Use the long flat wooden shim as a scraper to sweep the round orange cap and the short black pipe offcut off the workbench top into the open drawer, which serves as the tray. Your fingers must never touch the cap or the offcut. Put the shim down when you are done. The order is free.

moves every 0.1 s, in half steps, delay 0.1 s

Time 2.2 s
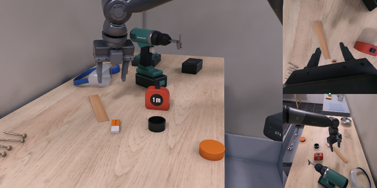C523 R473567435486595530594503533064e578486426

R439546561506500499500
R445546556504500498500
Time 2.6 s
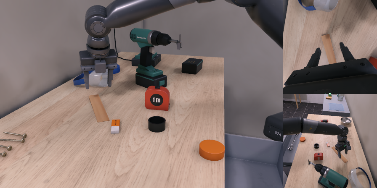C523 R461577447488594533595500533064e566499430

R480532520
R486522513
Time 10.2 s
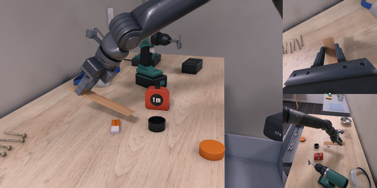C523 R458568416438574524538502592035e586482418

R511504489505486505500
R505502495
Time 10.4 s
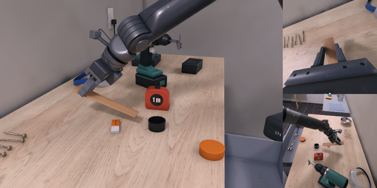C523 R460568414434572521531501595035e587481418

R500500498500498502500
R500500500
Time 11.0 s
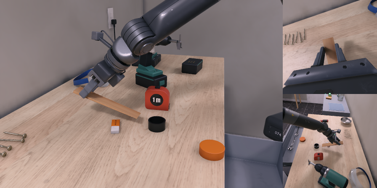C523 R460569414433571520529500596035e588481417

R506508499
R510514497
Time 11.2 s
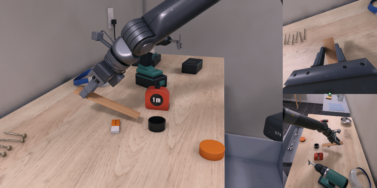C523 R460569414433571520529500596035e588481417

R515520496
R523520495
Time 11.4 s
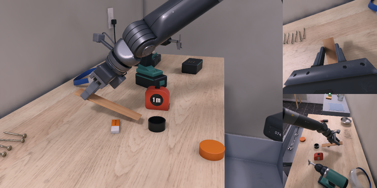C523 R462571414433571520529500596035e588481416

R531520490500500498500
R540516487498500496500
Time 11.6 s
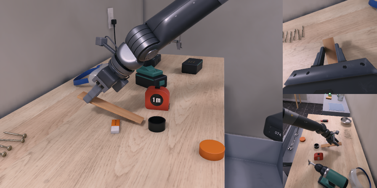C523 R464573413433571520529500596035e590480414

R550512484498500496500
R563510481499500494500
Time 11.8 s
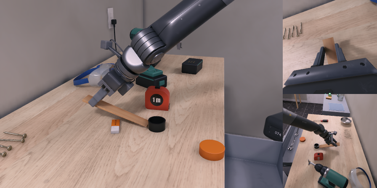C523 R469575411434573520529500596035e593478413

R573510478499502492500
R577510477497502492500
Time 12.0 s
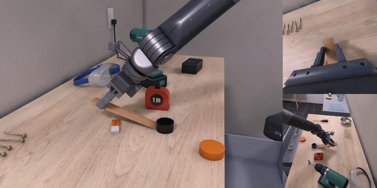C523 R476576409436574520529500596035e597476413

R579512475497500492500
R579514477497500492500
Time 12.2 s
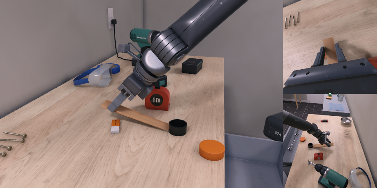C523 R485577406438576519530500595035e602473413

R577512477497500492500
R571510478499500492500
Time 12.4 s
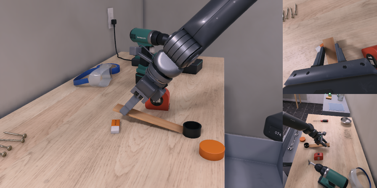C523 R493579404440578518530501596035e607471413

R563510481499500492500
R552508484499500494500
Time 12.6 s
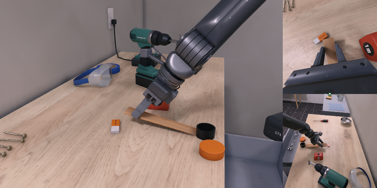C523 R501580401442580518530500596035e610469414

R544506487499500494500
R538506488
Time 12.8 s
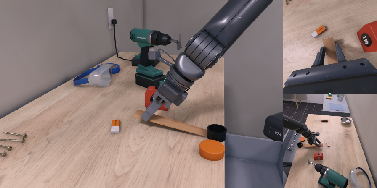C523 R506580400444581517530500596035e613468414

R531504490498500496500
R520492486
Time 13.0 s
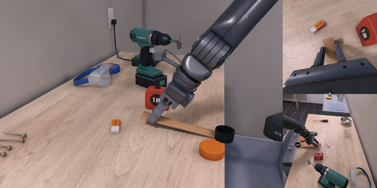C523 R510581399445582517530500596035e614467415

R506478485
R482464480
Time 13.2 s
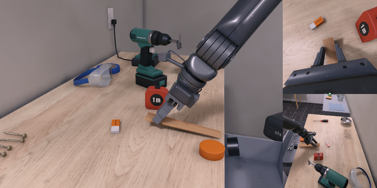C523 R512580397446582517530500596035e615466416

R461454475500500502500
R437460469502500504500
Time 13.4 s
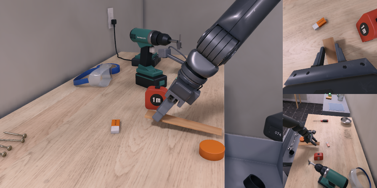C523 R509575395446582517530500596035e614467416

R424470465501500506500e463524468
R424488465501500506500e458528461
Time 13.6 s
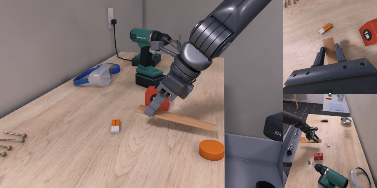C523 R502572391445581517530500596035e610469413

R435502468501500508500e458530467
R452512480e467524474
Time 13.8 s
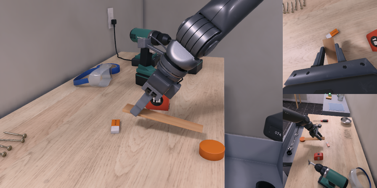C523 R494571388443580518530500595035e606472409

R471512487502498504500e478518481
R487508492
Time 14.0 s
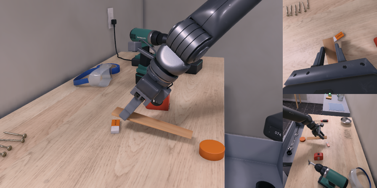C523 R489572386442579518530500595035e603474407

hold
hold
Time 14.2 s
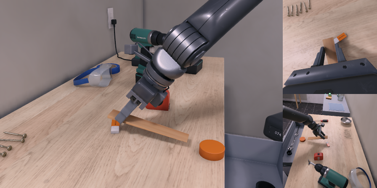C523 R488573385441578518529500596035e603475407

hold
R502502500
R504506498
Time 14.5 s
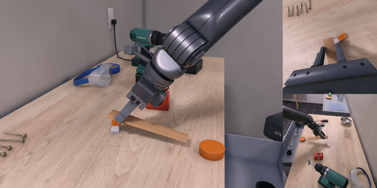C523 R488573385441578518529500596035e603475407

R510514497
R515518496
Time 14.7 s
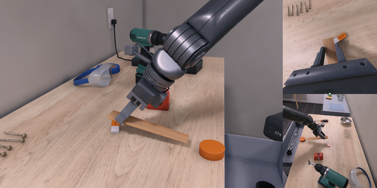C523 R489574385441578518529500596035e603475406

R521520492
R527520491
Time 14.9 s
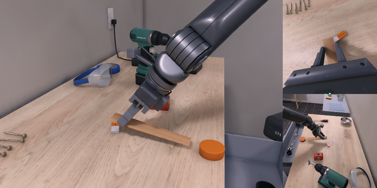C523 R491576384441578518529500596035e604475405

R531512490
R533508492
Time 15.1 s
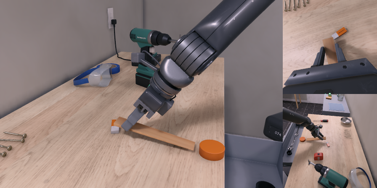C523 R494578383441578518529500596035e606474404

R533504490500500498500
R534502488
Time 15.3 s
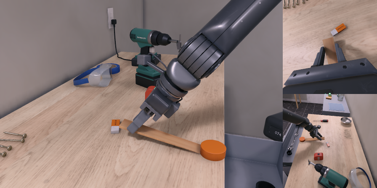C523 R498579382441578518529500596035e608473404

R534500488498500498500
R533502492
